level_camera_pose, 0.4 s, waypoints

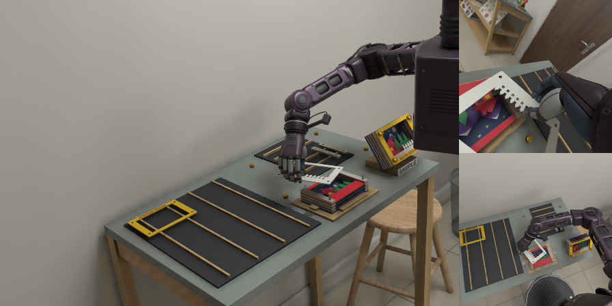R 108 746 1414, 5 99 -10, -40 -7 -92, 17, tips 13 25 105, 17 55 105, 3 54 105, -11 53 102, -23 51 92. Base. Camera 834, -5 42 91, 99 11 0
R527686603505599490460493408017t500500500i500500500m500500500r500500500l500500500 B500500500

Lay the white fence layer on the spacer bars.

R536686602509599494506493400002t499513496i501494499m500497499r500499500l500501500
